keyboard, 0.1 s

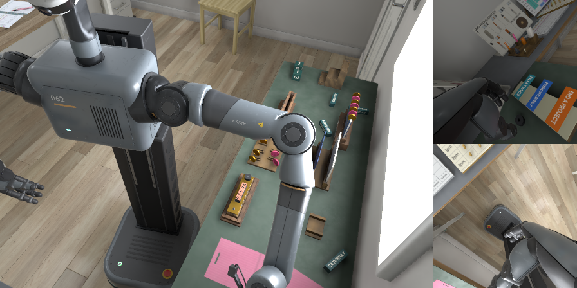R -515 794 521, 92 39 -8, -36 89 28, 96, tips 17 -13 122, 29 106 123, 6 107 125, -18 107 121. L 44 929 168, 1 100 -4, 66 2 76, 50, tips 17 -14 124, 27 -80 125, 6 -80 125, -13 -40 66. Base. Camera 1009, 1 74 67, 100 -2 0

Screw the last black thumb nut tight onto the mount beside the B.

L> d1 f11 i1 q5
